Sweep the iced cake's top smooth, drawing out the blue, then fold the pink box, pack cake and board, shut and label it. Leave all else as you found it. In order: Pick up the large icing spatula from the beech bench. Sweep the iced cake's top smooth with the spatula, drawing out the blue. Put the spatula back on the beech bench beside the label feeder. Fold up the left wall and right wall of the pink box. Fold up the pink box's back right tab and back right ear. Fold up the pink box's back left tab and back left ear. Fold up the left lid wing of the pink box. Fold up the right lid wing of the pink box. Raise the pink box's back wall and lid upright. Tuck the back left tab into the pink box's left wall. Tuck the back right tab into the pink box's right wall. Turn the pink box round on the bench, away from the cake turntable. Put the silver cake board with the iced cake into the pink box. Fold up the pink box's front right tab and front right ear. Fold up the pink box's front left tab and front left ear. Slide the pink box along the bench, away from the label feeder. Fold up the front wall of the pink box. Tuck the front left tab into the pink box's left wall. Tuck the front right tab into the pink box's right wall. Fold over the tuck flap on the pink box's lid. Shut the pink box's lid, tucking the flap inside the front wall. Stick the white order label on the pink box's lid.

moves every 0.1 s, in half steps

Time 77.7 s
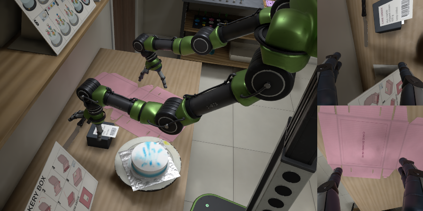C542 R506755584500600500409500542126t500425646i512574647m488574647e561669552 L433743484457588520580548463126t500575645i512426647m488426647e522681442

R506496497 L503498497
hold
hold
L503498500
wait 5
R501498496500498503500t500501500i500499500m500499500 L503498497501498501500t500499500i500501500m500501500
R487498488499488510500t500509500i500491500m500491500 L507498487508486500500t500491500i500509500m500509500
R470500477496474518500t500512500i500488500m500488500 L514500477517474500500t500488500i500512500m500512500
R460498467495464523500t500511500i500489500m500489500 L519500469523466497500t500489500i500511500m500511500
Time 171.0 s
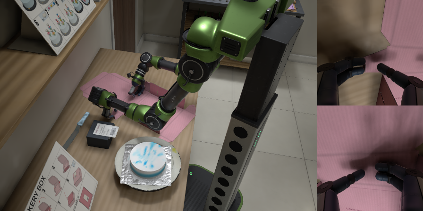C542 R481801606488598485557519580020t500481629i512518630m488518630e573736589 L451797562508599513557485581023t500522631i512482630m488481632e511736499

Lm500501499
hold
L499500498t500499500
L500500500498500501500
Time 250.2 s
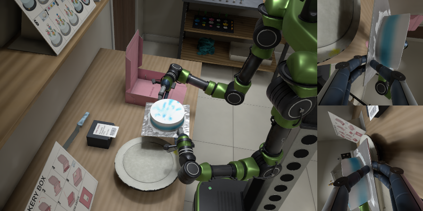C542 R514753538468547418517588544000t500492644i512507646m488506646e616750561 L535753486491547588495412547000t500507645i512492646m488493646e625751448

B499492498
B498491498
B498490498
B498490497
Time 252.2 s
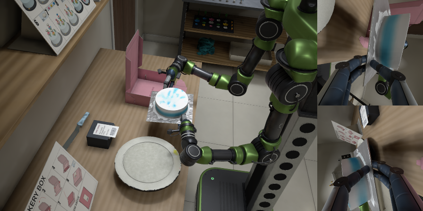C542 R521753560465547419519588543000t500492644i512507646m488506646e623750579 L541753507494547588497412547000t500507645i512492646m488493646e629751466

hold
hold
hold
B500499500
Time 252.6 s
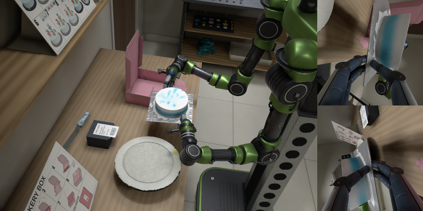C542 R521753560465547419519588543000t500492644i512507646m488506646e623750580 L540753507494547588497412547000t500507645i512492646m488493646e629751466

hold
B499498500
Rt500513495i500479489m500480489
B500498499
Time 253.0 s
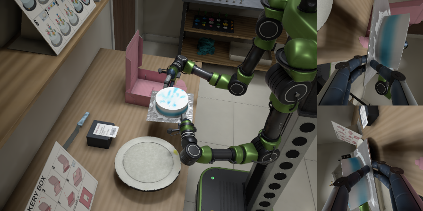C542 R521753560465547419519588543000t500491644i512507646m488506646e624750580 L541753508494547588497412547000t500507645i512492646m488493646e629751467

B500497499
B499497499
B499497499
B499496499
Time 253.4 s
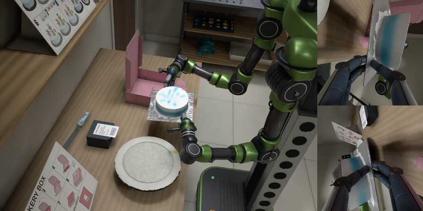C542 R522753562465547419519588543000t500491645i512506646m488506646e624750582 L541753509495547588497412547000t500507645i512492646m488493646e629751468

B499496499
B499496499
B500496499
B500496499
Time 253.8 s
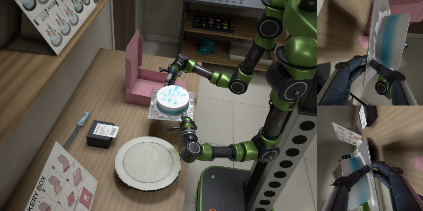C542 R522753564465547419519588543000t500491645i512506646m488506646e625750583 L542753511495547588497412547000t500507645i512492646m488493646e630751470

B499495499
B499495499
B499495499
B499495498
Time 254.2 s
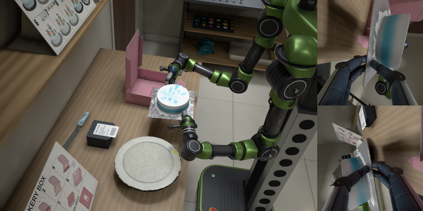C542 R523753567464547419519588543000t500491645i512506646m488506646e626750585 L542753514495547588497412547000t500507645i512492646m488493646e630751472

B499495498
B499495499
B499495499
B499494498
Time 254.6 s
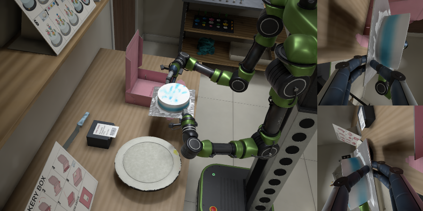C542 R524753569464547419519588543000t500491645i512506646m488506646e627750588 L543753516495547588498412547000t500507645i512492646m488493646e631751474

B499494498
B499495499
B499495499
B499495498
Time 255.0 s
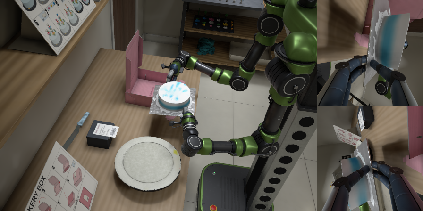C542 R525753572464547420520588543000t500491645i512506646m488506646e628750590 L544753519496547588498412547000t500507645i512492646m488493646e631751477

B499495498
B499495499
B499495499
B499495499
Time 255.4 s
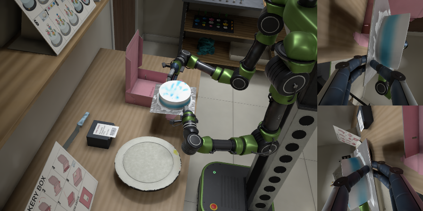C542 R526753575463547420520588543000t500491645i512506646m488506646e629750592 L545753522496547588498412547000t500507645i512492646m488493646e632751479

B499495499
B499496499
B499496499
B499496499
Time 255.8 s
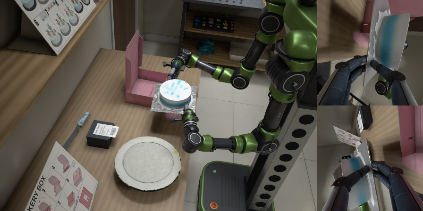C542 R527753577463547420520588542000t500491645i512506646m488506646e630750594 L545753524497547588498412547000t500507645i512492646m488493646e633751481

B500496499
B500497499
B499497499
B499497499
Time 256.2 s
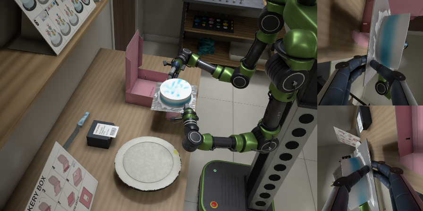C542 R528753579463547420520588542000t500491645i512506646m488506646e631750596 L546753526497547588498412547000t500507645i512492646m488493646e633751482

hold
B500498499
hold
B500499500
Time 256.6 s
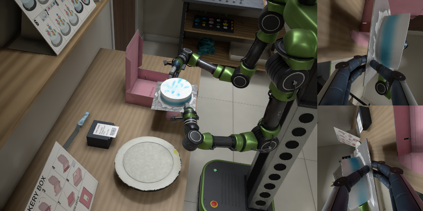C542 R528753580462547420520588542000t500491645i512506646m488506646e631750597 L546753527497547588498412547000t500507645i512492646m488493646e633751483

B500499500
hold
hold
hold
